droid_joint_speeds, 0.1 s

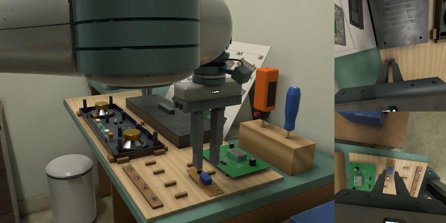R joints 106 72 -108 116 -88 85 142, 498 -435 868, 0 0 -100, -99 16 0, 30. L joints 87 28 -92 70 88 -87 -56, 738 206 824, 0 1 -100, -99 14 0, 12. Torso joints 610. Base. Camera 97 -878 1167, 54 78 -31, 82 -57 -1

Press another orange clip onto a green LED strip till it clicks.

[0.02, 0.01, 0.01, 0.00, 0.01, 0.02, 0.00, 0.77, 0.28, 0.01, -0.02, 0.04, 0.19, -0.19, 0.02, 1.00, -0.009, 0.000, 0.000, 0.00]
